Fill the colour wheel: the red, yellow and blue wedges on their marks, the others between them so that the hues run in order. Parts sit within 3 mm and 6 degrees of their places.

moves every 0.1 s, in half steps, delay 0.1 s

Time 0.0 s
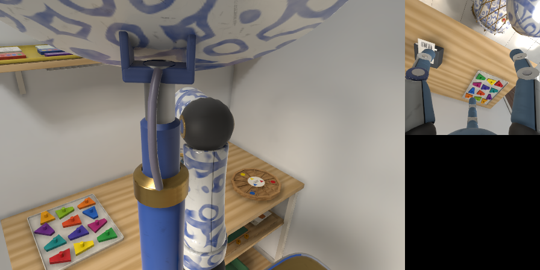C526 R479633441500600501417500444142t500418647i571541647m429541647e504547366

hold
B501496501
B504487503
B509475506
B513463508
B517453510
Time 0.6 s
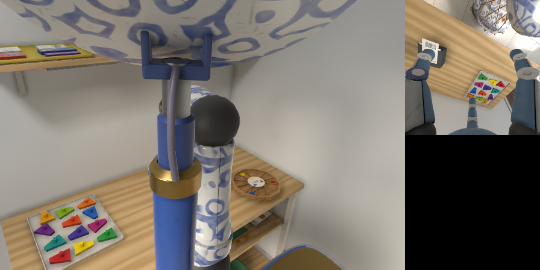C526 R484633448500600501418500442142t500418647i571541647m429541647e510547374

B519445512
B521441513
B521440513
B521441513
B519446512
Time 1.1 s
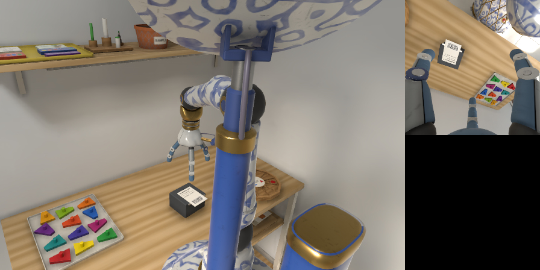C526 R498633474500600501421500439142t500418647i571541647m429541647e528547401

B517453511
B513463509
B509475506
B504488502
hold
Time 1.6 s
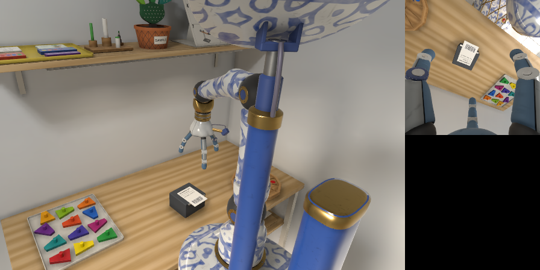C526 R506633488500600500423500436142t500418647i571541647m429541647e537547416

hold
hold
hold
hold
R496500497t500501500i499500500m501500500
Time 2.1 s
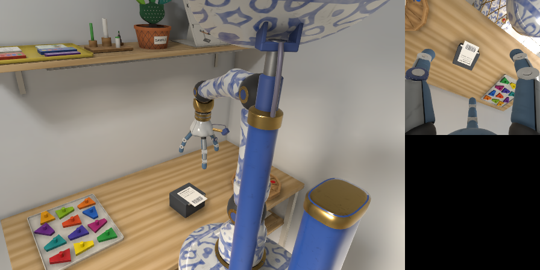C526 R505633488500600501423500437142t500418647i571541647m429541647e537547416

R491502494500504500500t500507500i494497500m506497500
R472506485500508500500t500512500i490494500m510494500
R453512474500514500500t500511500i491494500m509494500
R431522463500520500500t500509499i491495499m509495499
R414530454500526500500t500506500i491495500m509495500
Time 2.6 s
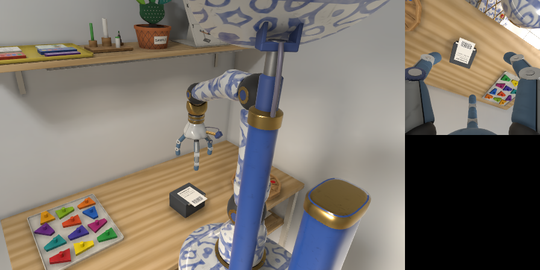C526 R493636481500600501415501447118t500433647i558533647m442533647e535547416

R401538448500530500500t500505500i490495500m509495500
R397544445500532500500t500505500i490494500m510494500
R394550442500532502500t500507500i490494500m510494500
R394554442500532502500t500508500i490494500m510494500
R394556442500532502500t500508500i490494500m510494500
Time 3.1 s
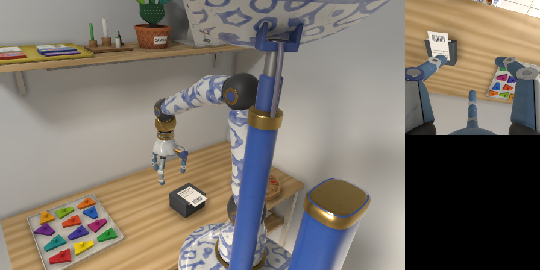C526 R468648468501600501404501471092t500441647i545526647m455526647e524549421

R395554445500532502500t500508500i490494500m510494500
R395554445500532502500t500508500i490494500m510494500
R393554444500532502500t500508500i489494500m511494500
R394556442500532502500t500510500i489494500m511494500
R394556442500532502500t500512500i489494500m511494500
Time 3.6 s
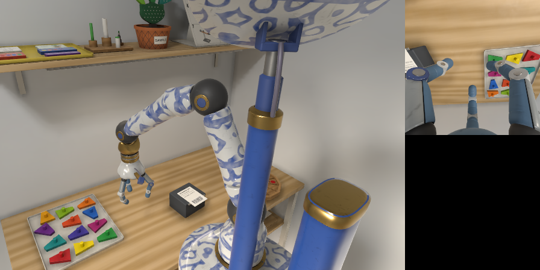C526 R440662453501600501400501500060t500454647i530517647m470517647e503557425

R393556444500532502500t500512500i495497500m505497500
R395554447499532504500t500512500i495497500m505497500e414554482
R393556444499532504500t500513500m504498500
R393556444500532502500t500503499i494497498m506497498
R393556444500532502500t500513495i481489491m519489491
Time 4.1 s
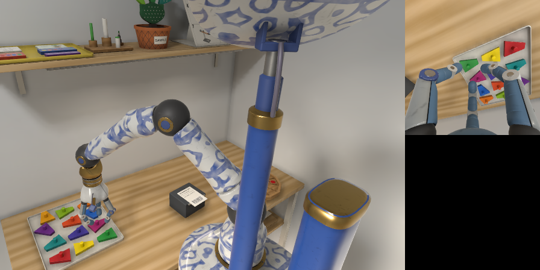C526 R412677438501600500404501530036t500472647i521513647m479512647e479573420

R397554447500532502500t500504500i500499500m500499500
R407552451502528502500t500509498i493495497m507495497
R418550458502524502500t500498502i509505504m491505504
R440542470499518504500
R462534484499512504500
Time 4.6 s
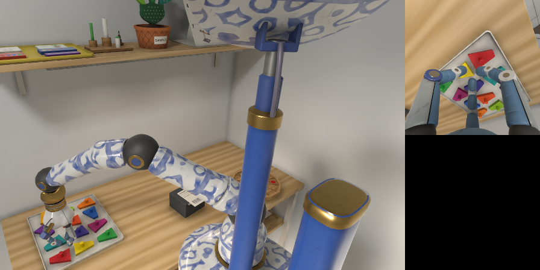C526 R389691426501600500414501551026t500477646i518510645m482510645e463595414

R483524495
R494516499
R500508500
R500504500
R500502502500500500500
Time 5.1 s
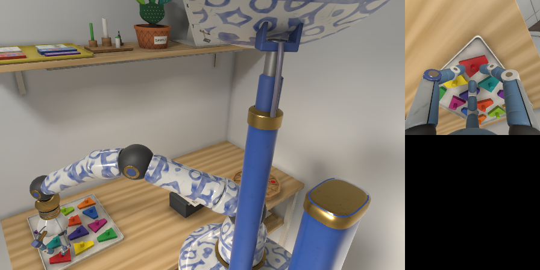C526 R387695425500600500415500553032t500476646i521512646m479512646e461599414

R500500502
hold
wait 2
R499508504t500504500i496498500m504498500
R499516508
R498526510t500504500i496498500m504498500
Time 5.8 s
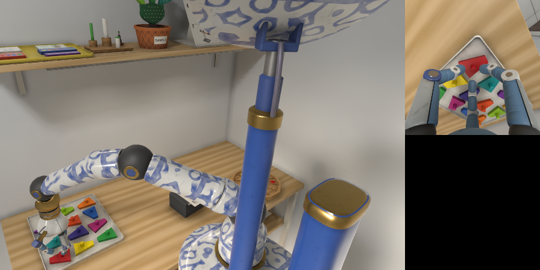C526 R387696426500600500415500553026t500479646i518511647m482510647e460600415

R501532506500502500500t500504500i496498500m504498500
R502526502t500504500i496498500m504498500
R500514500t500504500i496498500m504498500
R500506500t500504500i496497500m504497500
Rt500504500i496497500m504497500
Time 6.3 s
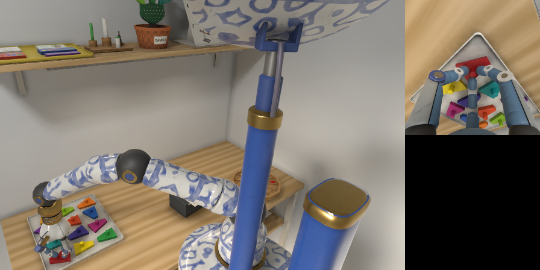C526 R387702426500600500416500554015t500484646i513508647m487508647e459604415

Rt500504500i496497500m504497500
R500498500t500499500i500500499m505498500
R500492500t500502499i496497498m504498498
R500484500t500507496i489494494m510495494
R502466502t500510495i487493493m511494493
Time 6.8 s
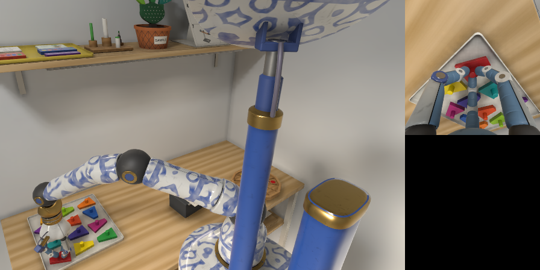C526 R387701426500600500416500554011t500485647i512506647m490506647e459603415

R509452506
R530450517m510494494
R552460531500502500500
R579468547500504500500
R602474559500504498500t500510496i487492493m511493493
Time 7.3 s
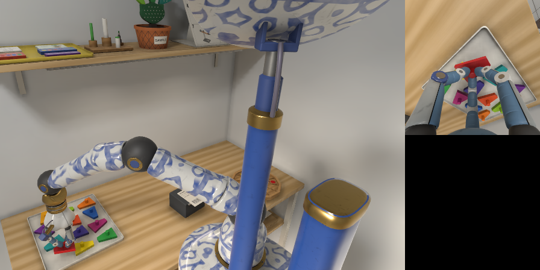C526 R395690431499600500416499555009t500486646i511506646m490505646e467587418

R611478564500504498500t500511495i486491492m513492492
R614480569500506498500t500513494i484490490m514491490
R614482569
R615482567498504498500i485490490
R613484567498506498500
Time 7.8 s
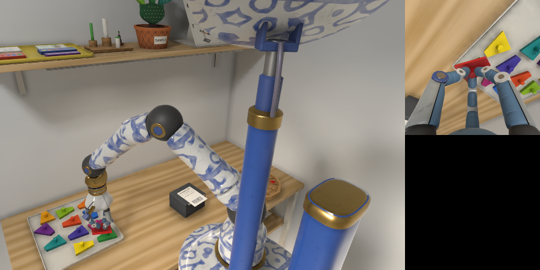C526 R425685449499600500419499558008t500487646i510506646m491505646e484569425

R612486569500506498500
R612488569500504498500
R614490569500504498500
R614492569500506498500e552476518
R614492569500506498500e548480518
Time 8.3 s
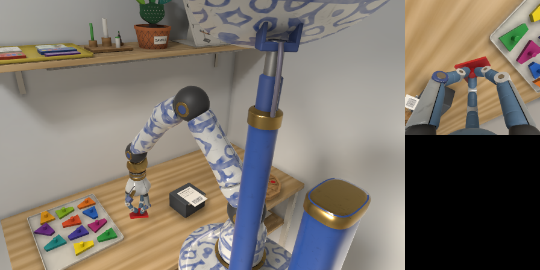C526 R455682467499600500422499562008t500487646i510506646m491505646e501560432

R613492567500504498500
R613494567500504498500
R612496569500506498500
R612498569500506498500
R612500569500504498500
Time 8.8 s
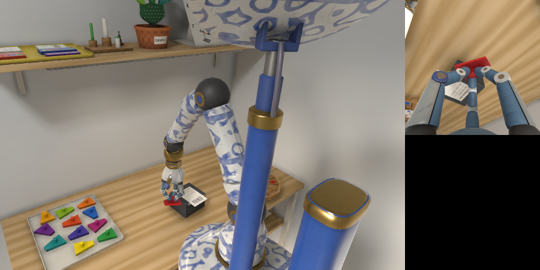C526 R486680485500600500425500566008t500487646i510506646m491505646e513556439

R612500569500504500500
R612502569500506500500
R613504567500506498500t500511494i488491492m511493493
R612504569500504498500t500512494i486490491m513492492
R611506568502504498500t500513493i486489490m513491491
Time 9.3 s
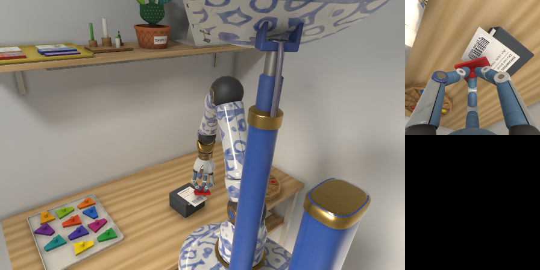C526 R519681505500600499428500569008t500487646i511506646m490505646e523559450

R613508567502506498500
R613508567502506500500
R612510569500504500500
R614512569500504498500t500511495i488491493m511492493
R611514568502506498500t500509495i490492493m509493494
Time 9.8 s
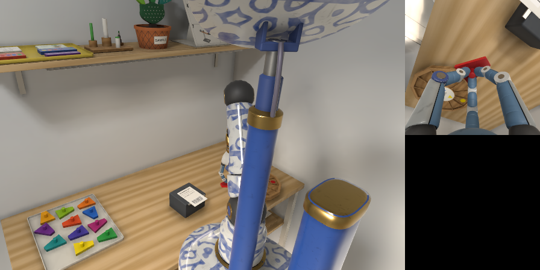C526 R547683521500600499430501572008t500487646i510506646m490505646e535567464

R611514566502506498500t500511494i488491492m511492493e546550552
R612514569502506500500t500513494i486490491m513492492e548556552
R611516568502504500500t500513493m513491491
R612520569502504498500
R613520567502506498500
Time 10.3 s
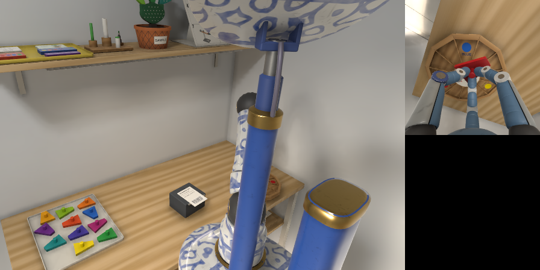C526 R577687539499600499434500575008t500486646i511506646m490505646e550584478

R598518560
R579518549502504498500
R551524533
R525530518
R505524509t500511495i489490493m511493494
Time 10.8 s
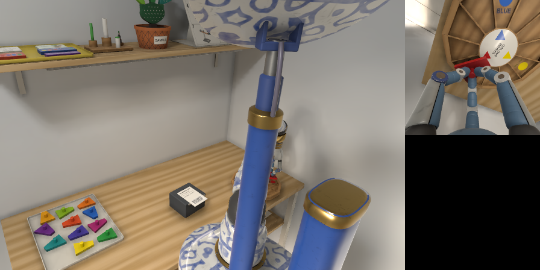C526 R599693551500600499436501577008t500486646i511506646m490505646e562602485

R499518504t500509496i491492494m508494495
hold
Rt500510495
hold
hold
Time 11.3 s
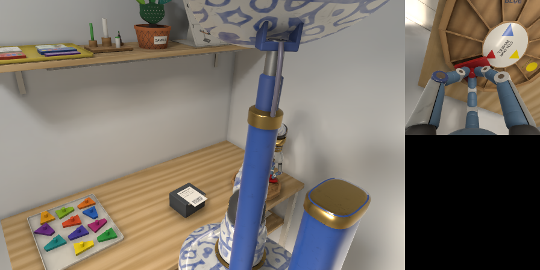C526 R599697552500600500436500577009t500486646i511505646m490505646e562603486

R500500500
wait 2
R503500496500502500500
R507498495500506500500
R511498496500506500500
R509500497500506500500
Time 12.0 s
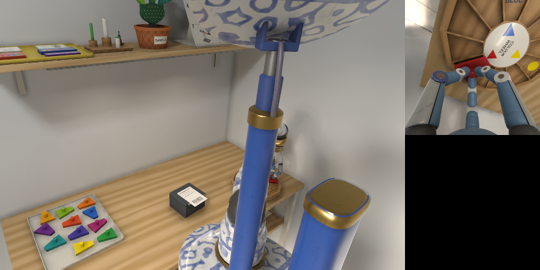C526 R600697551500600500439500579009t500486646i511505646m490505646e563603485

R505500497
hold
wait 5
R500502500
R500504500
R500506500500502500500
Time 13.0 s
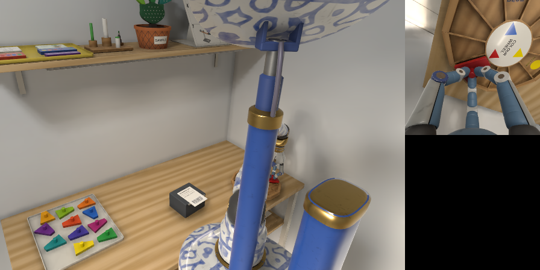C526 R601697551500600500440500580009t500486646i511505646m490505646e563603485

R500508500m507494495
R500510500
R500510500
R500508500
hold
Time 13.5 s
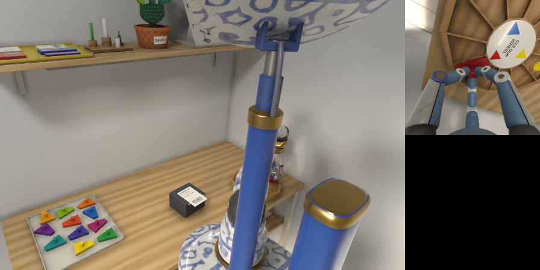C526 R601699551500600500441500580009t500486646i511505646m490505646e563605486

hold
hold
R500502500t500506497i495496497m504497498
Rt500499500i499500500m501500500
Ri501500500m499500500
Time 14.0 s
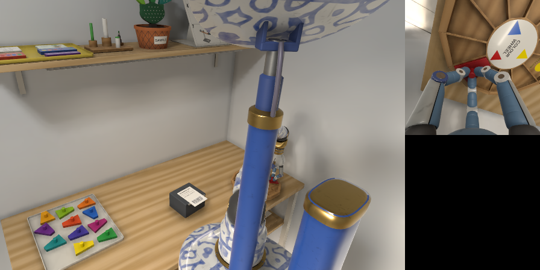C526 R601700551500600500441500580009t500486646i511506646m490505646e563605486

Rt500498500i501500500m498501500
Rt500498500i502501500
Rt500497500i503501500m497501500
R500492500t500492500i509505500m492505500
R500484500i508505500m492505500
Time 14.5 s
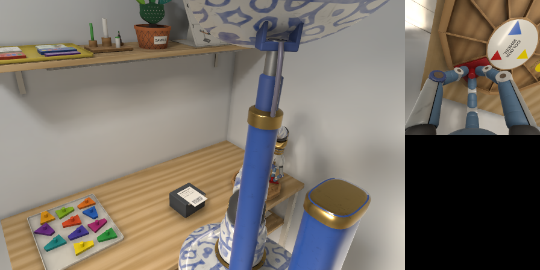C526 R601699551500600500441500580019t500481646i515508647m486507646e563605486

R498470498m493505500
R493460495
R472464483500502500500
R448476471500504500500
R420480457500508500500
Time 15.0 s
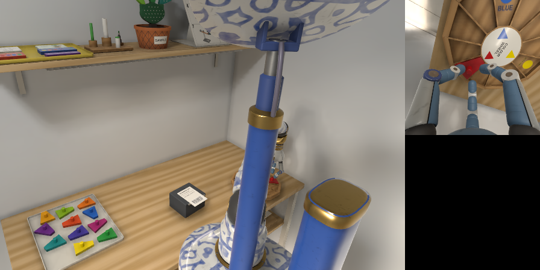C526 R595692547501600500442500581032t500476646i521512647m479512646e559594483

R400480443500510500500
R391482436498510502500
R387484435498510502500e428434458
R387486435498510500500
R383486435498510500500
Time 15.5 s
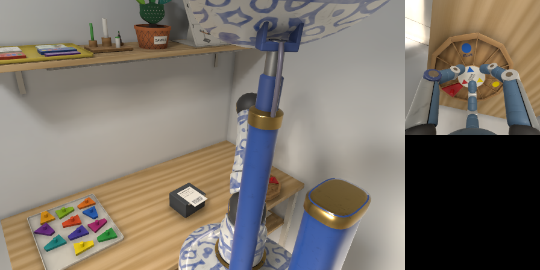C526 R566687531501600501449500586032t500476646i521512647m479512646e540575472

R385486435498510502500
R387488435498510502500
R385490435498510500500
R387492435498510500500
R385492435498510502500
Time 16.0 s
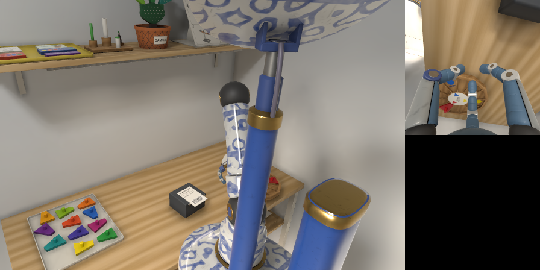C526 R536685514501600501458500591032t500476646i521512647m479512646e525563458

R387494435498510502500
R387496435498510500500
R385496435498510500500
R387498435500510502500
R387498435500510502500
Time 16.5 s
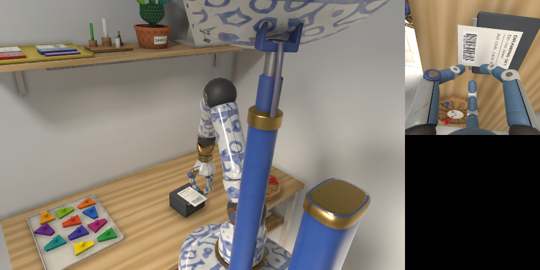C526 R505684497500600501467500594032t500476646i521512647m479512646e514559444

R387500437498510500500
R387502435498512500500e450504460
R387504435500512502500e450506460
R387504435500510502500
R387504437500510502500
